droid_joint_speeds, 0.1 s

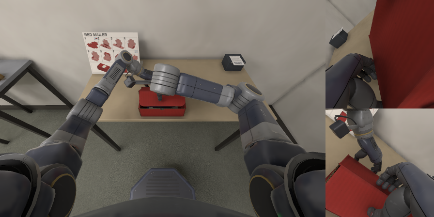R joints 11 76 -71 108 35 -107 77, 465 12 929, 11 1 -99, 99 1 11, 47, tips 15 15 124, 21 77 125, 4 77 125, -13 78 122, -27 80 109. L joints 14 65 -49 43 86 -81 -71, 606 46 807, 0 -14 -99, -4 99 -14, 52, tips 15 -13 124, 21 -80 125, 4 -80 126, -13 -81 122, -27 -83 109. Torso joints 470. Base. Head 0 55. Camera 106 0 1320, 57 0 -82, 0 -100 0

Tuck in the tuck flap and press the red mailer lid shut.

[0.04, -0.17, -0.48, 0.18, -0.72, 0.16, 0.23, 0.52, 0.000, 0.000, 0.000, 0.000, 0.000, 0.000, 0.000, 0.010, 0.000, 0.000, 0.000, 0.000, 0.000, 0.000, 0.000, -0.03, -0.02, 0.00, -0.04, 0.00, 0.03, -0.03, 0.46, 0.000, 0.000, 0.000, 0.000, 0.000, 0.000, 0.000, 0.000, 0.000, 0.000, 0.000, 0.000, 0.000, 0.000, 0.000, 0.016, 0.000, 0.000, 0.00, 0.00, 0.00]
